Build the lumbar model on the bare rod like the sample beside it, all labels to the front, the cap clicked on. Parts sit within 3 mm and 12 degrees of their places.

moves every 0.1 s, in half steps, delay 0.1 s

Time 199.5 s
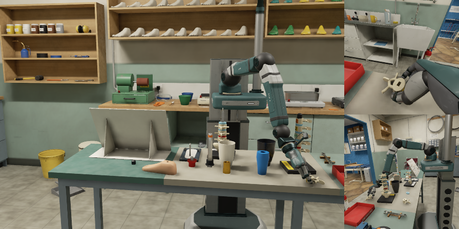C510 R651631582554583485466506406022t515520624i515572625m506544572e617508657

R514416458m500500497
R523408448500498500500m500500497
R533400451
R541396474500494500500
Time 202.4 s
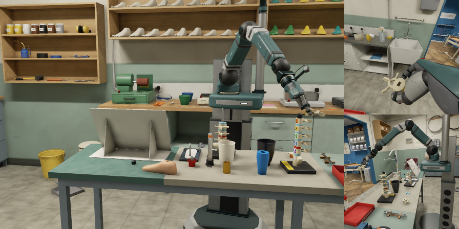C510 R631558571552583479455505411022t515520624i515572625m506544566e598471686

B487501422
R498500501 B487501420
B487501419
B486501420
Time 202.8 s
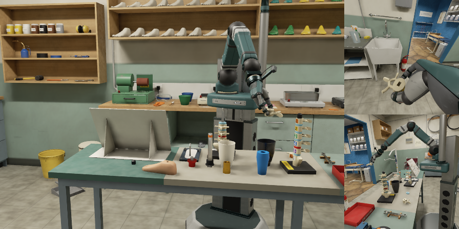C510 R595558572546583468438505422022t515520624i515572625m506544566e587471690

B487501421
B487501423
B488501426
B488501430
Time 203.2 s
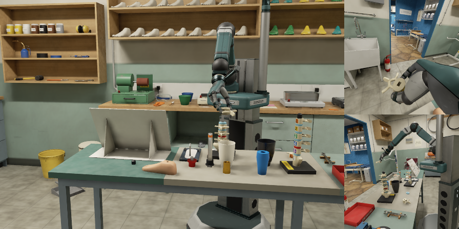C510 R548558584536583457419505442022t515520624i515572625m506544566e571471701

B489501435
R500500500 B490501441
B492501448
R500500500 B493501455
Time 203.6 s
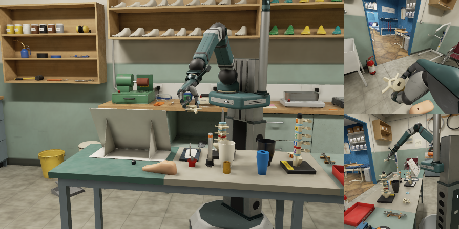C510 R521558598528583452410505457022t515520624i515572625m506544566e565471708

B494501463
R500498500t499505499i502495499 B495501472
R501498498 B497500481
R501500498 B498500489
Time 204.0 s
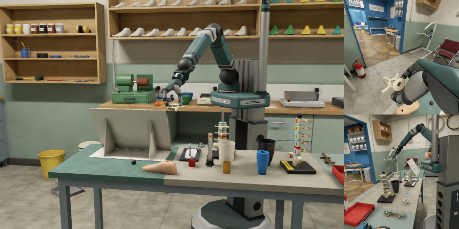C510 R504558610522583449406505467022t515520624i515572625m506544566e561471714

R502502499 B498500495
R502500501 B492500496
B483501494
B473501490
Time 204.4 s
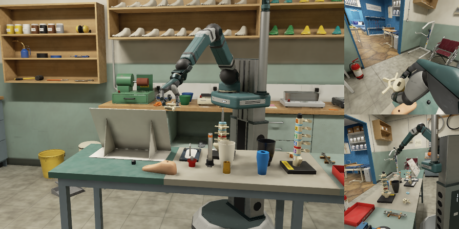C510 R502558614521583448405505470022t514520624i516572625m506544566e563471717

B464501489
B456501486
Rt502505500i500495500 B449501482
B443501479
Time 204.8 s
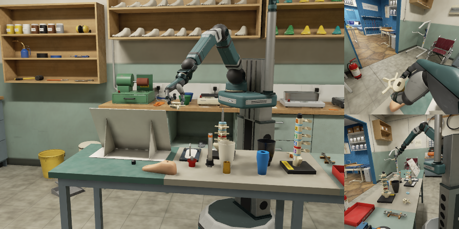C510 R510558623519583447404505474022t514520624i516572625m506544566e573471723

R499498502 B438501476
B435502474
R499500502 B433502473
B432502474
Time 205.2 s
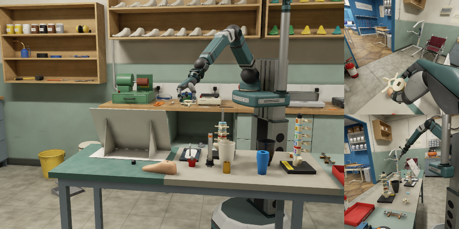C510 R526558643514583446402505482022t515520625i516572626m506544566e601471739

B433502474
B435502474
B438501476
B443501478
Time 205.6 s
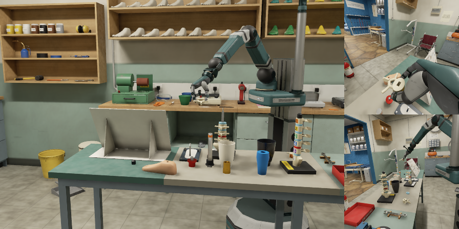C510 R541558658510583445401505489022t515520625i516572626m506544566e619471747

B449501479
B456501482
R499502498 B464501486
R501500498 B473500490
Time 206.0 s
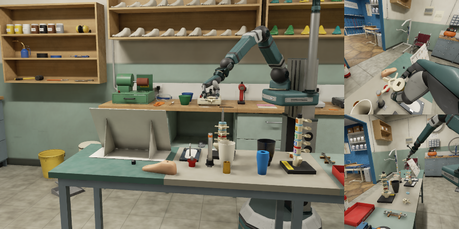C510 R556558671506583444400505496022t515520625i516572626m506544566e639471755

B482500494
B491500497
hold
hold
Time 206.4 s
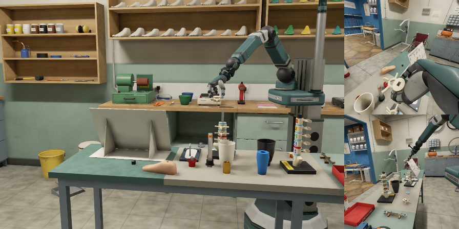C510 R562557675505583444400505498022t515520625i516572626m506544566e647471757

hold
hold
hold
hold
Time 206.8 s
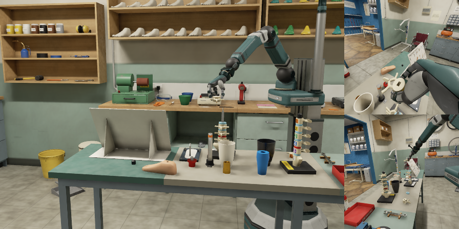C510 R562558675505583444400505498022t515520625i516572626m506544566e647471757

hold
R500500500
hold
hold
R500506506
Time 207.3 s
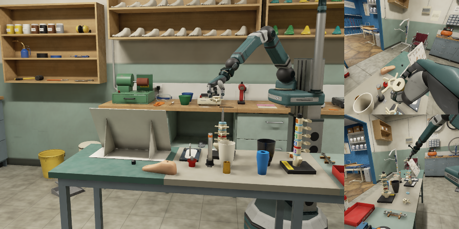C510 R561558675505583444400505498022t515520625i516572626m506544566e647471757

R502518513500502500500
R501522517
R503524518500502500500
R503516511
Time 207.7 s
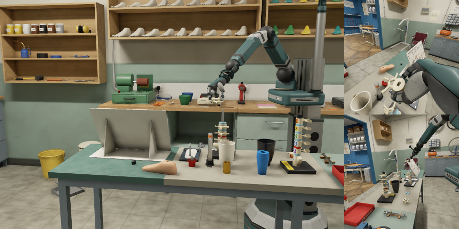C510 R562561678505583444400505499022t515520625i516572626m506544566e646471757

hold
R499500502
hold
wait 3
R520502502496502499500
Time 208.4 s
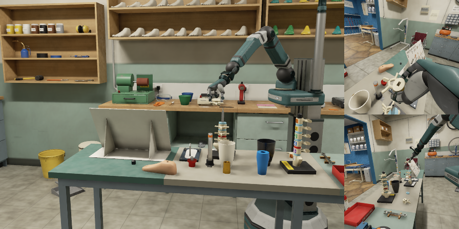C510 R562563679504583444400505499022t515520625i516572626m506544566e646472757

R541504503494502498500
R545508502494500500500
R535514502494500500500
R518520501
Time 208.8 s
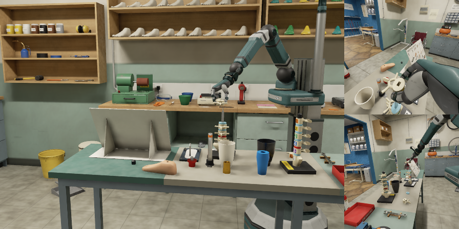C510 R569564679504581441400505500022t515520625i516572626m506544566e649469758

R508522500496502499500
R504520501492506500500
R502516501485510500500
R501520502481512501500
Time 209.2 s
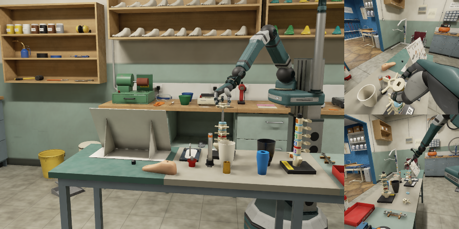C510 R571568679503578437400505502022t515520625i516572626m506544566e649470757

R503526503479512500500
R501532502487508501500
R499540502496502501500
R499554502
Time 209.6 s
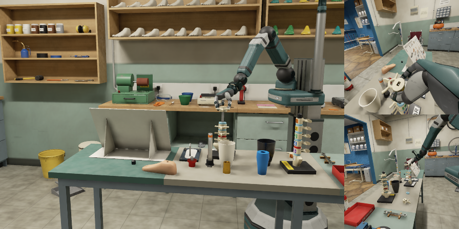C510 R571573679498569428401506509022t515521625i516572626m506544566e647472755

R500560500
R500548500
R500530500
R501512502
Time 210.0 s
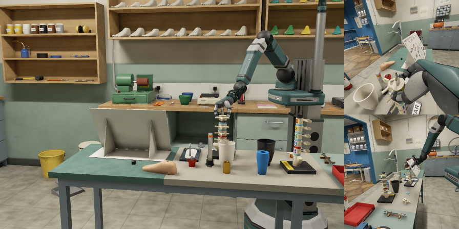C510 R571585679498569428401506509022t516521625i516572626m506544566e642479751

hold
R500500500
R500500500
Rt501504499i500496499
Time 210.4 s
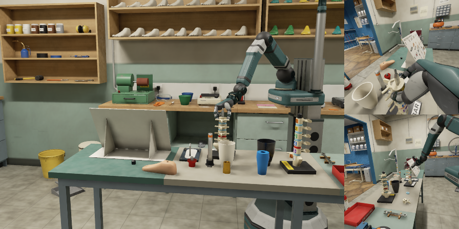C510 R571586679498569428401506509022t516521625i516572626m506544566e641480751

Rt500501500i500499500
Rt500499500i500501500
Rt500497500i500503500
Rt500495500i500505500
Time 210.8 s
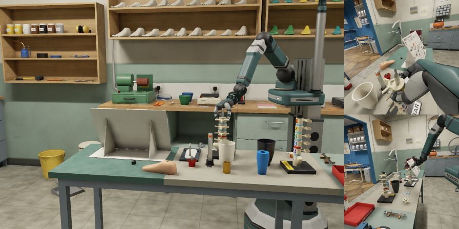C510 R571586679498569428401506509023t516520625i515573626m506544566e641480751

Rt500490500i500510500m500500504
Rt500493500i500507500m500500506
Rm500500506
Rm500500504
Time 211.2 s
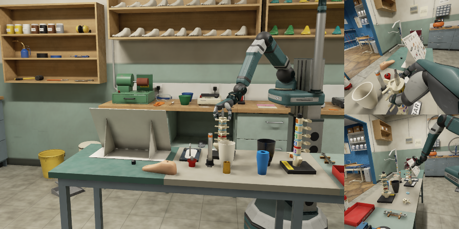C510 R571586679498569428401506509036t516512625i515582626m506543570e641480751

Rm500500503
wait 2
R500498500
R500490500
R501478502
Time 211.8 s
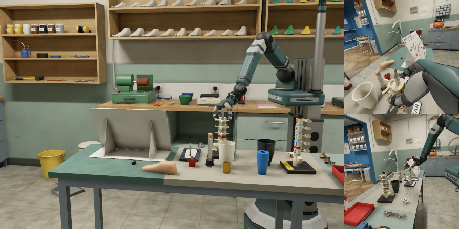C510 R571586679498569428401506509037t516511625i515582626m506543574e641480751

R503462518500502500500
R509456534
R528478554508500500500
R548510566517494499500
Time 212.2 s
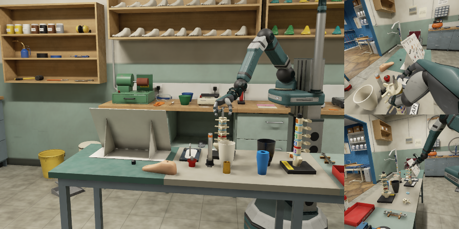C510 R572579683497569428401505510037t516511625i515582626m506543574e645474755

R566542554527484499500
R577566535533472501500t499501500
R580576510536462504500
R577578491538456507500
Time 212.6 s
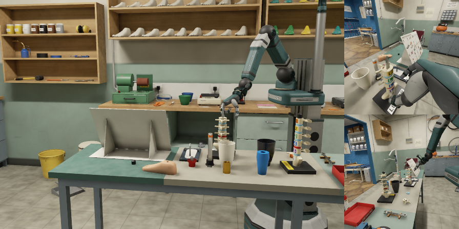C510 R586587695504581442400504499037t516511625i515582626m506543574e648470758

R573574471537450509500
R568570459535448510500
R564566452532446513500
R560564451527444516500
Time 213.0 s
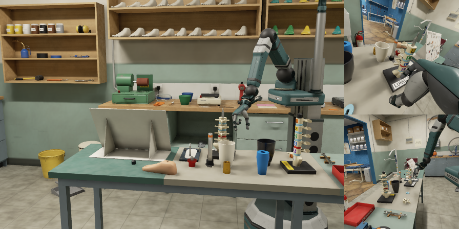C510 R602604691514594470407502464036t515512625i515582626m506543574e648476749

R557560452524444519500
R559558452521444521500
R559558452519444522500
R558558456516446523500
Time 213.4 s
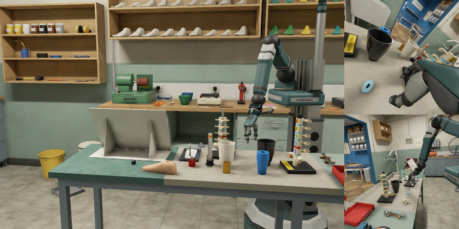C510 R615620681506600496434501425036t515512625i515582626m506543574e650488735

R555552462512452522500
R546542470509460519500
R528524481503476511500
hold
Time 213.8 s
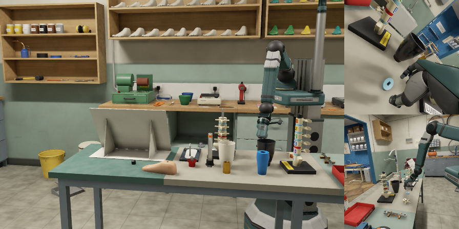C510 R624630674492600504460501408036t515512625i515582626m506543574e653495728

hold
hold
hold
hold
hold
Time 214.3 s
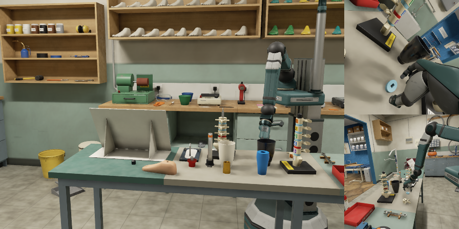C510 R626631673490599504463500407036t515512625i515582626m506543574e654496727

R509510498t500501500i500499500
R516522494500498500500t500507499i500493499m500500499
R512522495500498500500t500502500i500498500m500500501
R504516499t501510499i501491499m500500498
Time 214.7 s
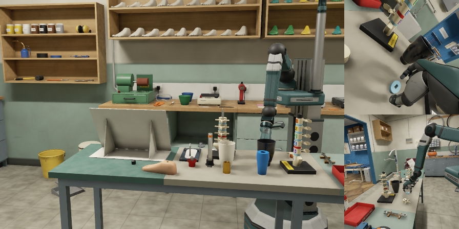C510 R628633673490599504464500407031t515515624i515579625m506544574e654498726

R500510500t500499500i500501500m500500501
hold
Rt500496500i499504500m500500501
Rt500496500i499504500
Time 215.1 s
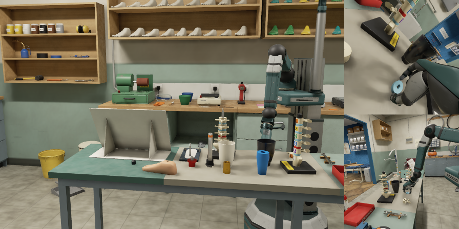C510 R628635672490599503464500407028t515517624i516577625m506543574e654499725

Rt500503500i499496500
R501502502t500504500
Ri500495500
Rt500504500i500495500
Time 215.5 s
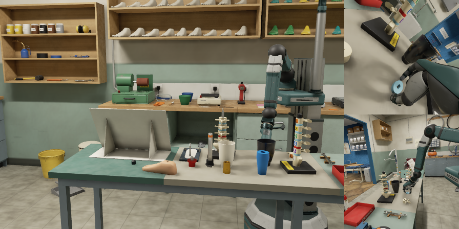C510 R628635672490599503464500407027t515517624i514576625m506543574e654499725

Rt500504500i500495500
hold
Rt500504500i500495500
Ri501495500
Rt501502500i501497500
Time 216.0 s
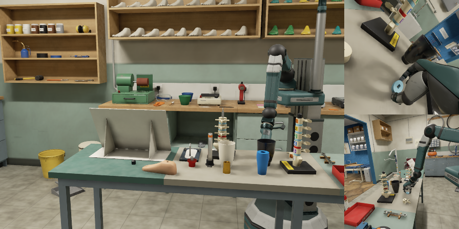C510 R628635672490599503464500407023t515520624i514572625m506543574e654499725

Rt501506499i501493499m500500498
Rt501509499i501491498m500500497
Rm500500497
Rt500510499i501490498m500500497
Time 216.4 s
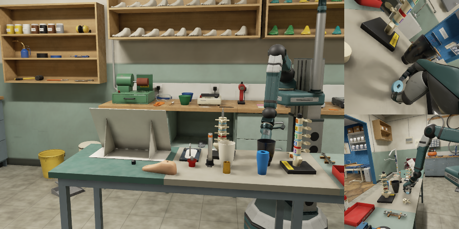C510 R628635672490599503464499407021t515521624i515571625m506543572e654499725

Rm500500497
Rt501509498m500500497
R499502502501502498500t501508498i501491498m500500497
R498502501496516491500t501506499i501493499m500500497
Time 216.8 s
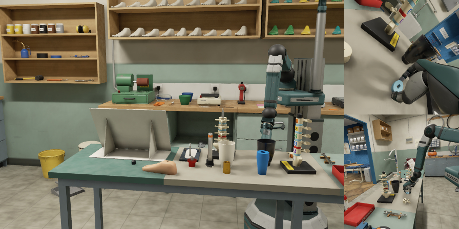C510 R628635672490599504464500407020t515522624i515571625m506543568e654499725

R495502503491530481500t500505499i501494499m500500497
R495502505486540475500t500505499i501495499m500501498
R495502505482544474500t500504499i501496499m500501500
R495502505481544474500m500500501
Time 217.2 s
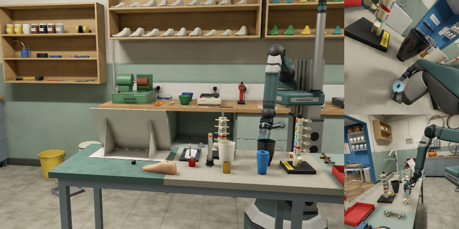C510 R628635673505600496443500418021t515521624i515571625m506544565e653499726

R496502507478544475500t500504500m500500502
R498504508474544476500t500503500i500497500m500500502
R498504508471542477500m500500502
R498506508468540480500t501503500m500500502
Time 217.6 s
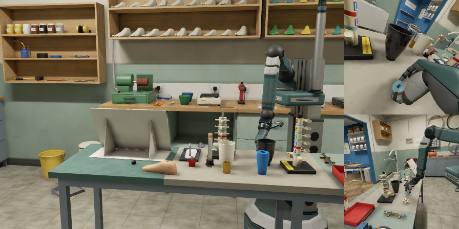C510 R628635673520594471417500444021t514521624i515571625m506544568e651501726

R498508508466538482500
R500508508463534483500
R500504508465528486500
R498486506477516491500m500500501
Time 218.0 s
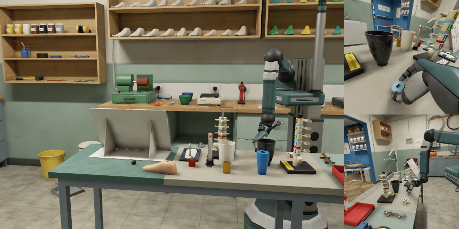C510 R628635673520580443406500467021t515521624i515571625m506544569e649507725

R495464505490508497500
R478440512498506499500
R457422521501508502500
R435418531506510502500
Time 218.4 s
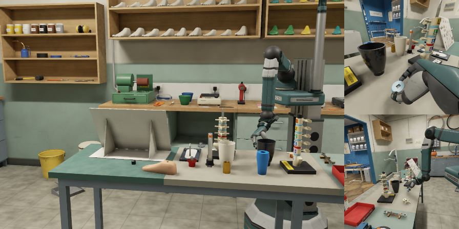C510 R624625675518577439404500472021t515521624i515571625m506544570e649502727

R423422536508512502500
R418422539508514502500
R418422541508514502500
R418424541508514502500
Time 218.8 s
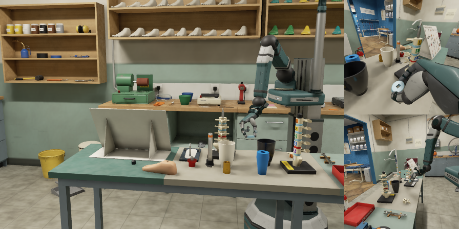C510 R607608683511580441402500482021t515521624i515571625m506544570e647485740

R416424540508512500500
R416422540508512500500
R417422537508510502500
R416418524506508502500
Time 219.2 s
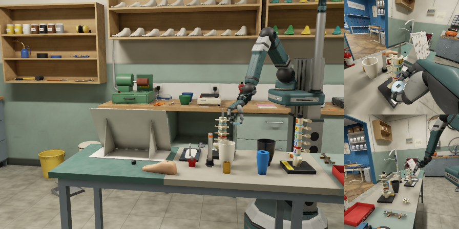C510 R589591691505584445400500491021t515521624i515571625m506544570e647473753

R419414508506506500500
R426414483506502500500
R438420463504498501500
R453436460504496501500
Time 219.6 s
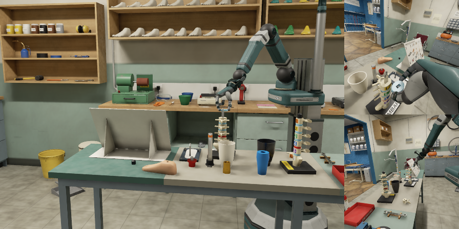C510 R571571689504586449400500493021t515521624i515571625m506544570e649468761

R471454465
R485476479499498502500
hold
R500500500
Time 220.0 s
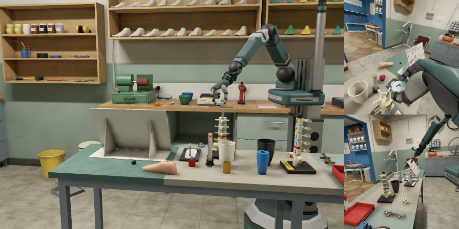C510 R567564684504587450400500492021t515521624i515571625m506544570e649468760

hold
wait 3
R510502486502490509500
R518504472503482518500
R518512474503482518500
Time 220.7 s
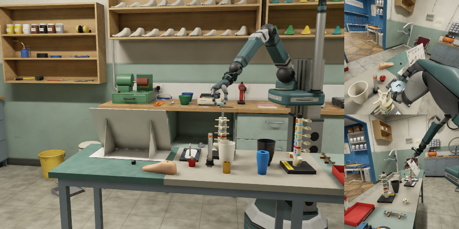C510 R568565683503587451401497489021t515521624i515571625m506544570e649468760

R514518481502488513500
R507520490500494506500
R503518497
R502520501492504500500
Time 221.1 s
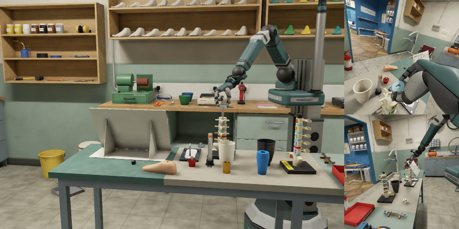C510 R571569679499588452403488479021t515521624i515571625m506544570e649470757

R501520502486510498500
R499524502488508497500
R499530502
R500534500
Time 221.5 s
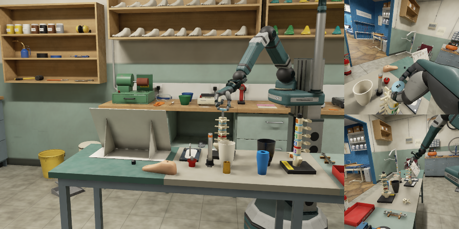C510 R571574679498584446402488485021t515521624i515571625m506544570e647473755

R500536500
R500532500
R500524500
R500512500
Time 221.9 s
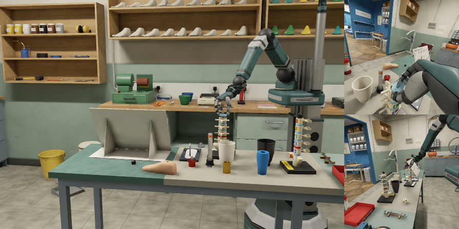C510 R571581679498584446402488485021t515521625i515571625m506544570e644476753

hold
hold
Rt500501500i500499500
Rt500499500i500499500
Rt500498500i500502500
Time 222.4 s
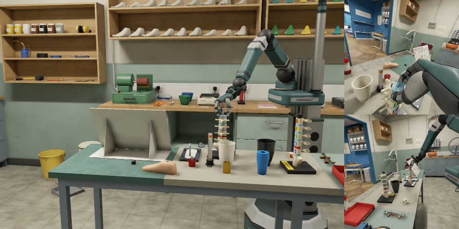C510 R571582679498584446402488485021t515521625i515571626m506544570e644476753

Rt500496500i500504500
Rt500490500i500512500m500500501
Rt500489500i500513500m500500503
Rm500500503
